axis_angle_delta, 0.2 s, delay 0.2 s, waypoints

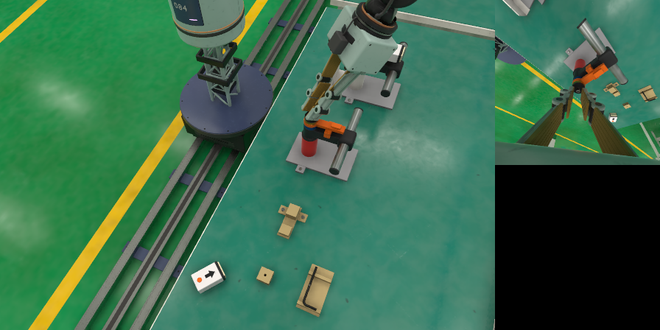R 511 624 195, 30 -35 -89, 76 65 0, 20. Camera 1100 797 922, -44 -30 -85, -43 90 -9

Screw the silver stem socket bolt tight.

position: 0.2 -0.1 -0.3; rotation: 0.65 0.67 0.34 25.2
